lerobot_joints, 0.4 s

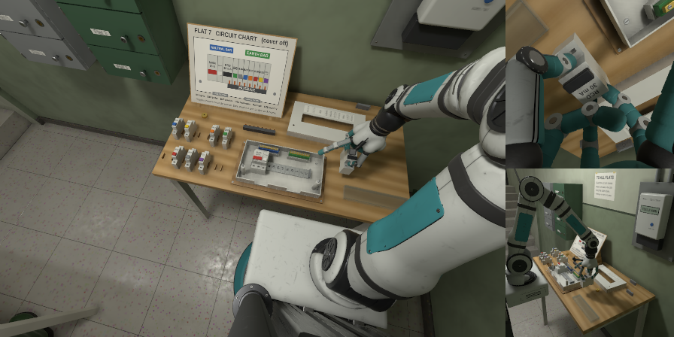R joints 11 9 129 9 43 -18, 446 -49 118, 0 11 -99, 100 0 0, 38, tips 0 -37 147, 111 -36 130, 12 19 147, -12 18 147, 20 7 93. Torso joints 685. Base. Camera 3 201 760, 43 10 -90, 23 -97 0
{"j1.pos": 11.2, "j2.pos": 8.8, "j3.pos": 129.4, "j4.pos": 8.8, "j5.pos": 43.0, "j6.pos": -17.6, "grip.pos": 24, "thumb_x.pos": 0.0, "thumb_y.pos": -37.2, "thumb_z.pos": 147.4, "index_x.pos": 111.0, "index_y.pos": -36.0, "index_z.pos": 129.7, "middle_x.pos": 12.1, "middle_y.pos": 18.6, "middle_z.pos": 146.9, "ring_x.pos": -12.2, "ring_y.pos": 18.5, "ring_z.pos": 147.4, "little_x.pos": 19.7, "little_y.pos": 6.6, "little_z.pos": 93.4, "t1.pos": 684.6, "forward.pos": 0.0, "left.pos": 0.0, "turn_left.pos": 0.0}

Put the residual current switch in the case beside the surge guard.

{"j1.pos": -2.4, "j2.pos": 4.2, "j3.pos": 133.4, "j4.pos": 9.7, "j5.pos": 42.4, "j6.pos": -4.7, "grip.pos": 15, "thumb_x.pos": 0.0, "thumb_y.pos": -21.8, "thumb_z.pos": 142.3, "index_x.pos": 110.9, "index_y.pos": -35.8, "index_z.pos": 129.8, "middle_x.pos": 8.2, "middle_y.pos": 8.6, "middle_z.pos": 142.3, "ring_x.pos": -8.3, "ring_y.pos": 8.5, "ring_z.pos": 142.6, "little_x.pos": 19.5, "little_y.pos": 6.6, "little_z.pos": 93.2, "t1.pos": 684.7, "forward.pos": 0.1, "left.pos": 0.0, "turn_left.pos": 0.0}
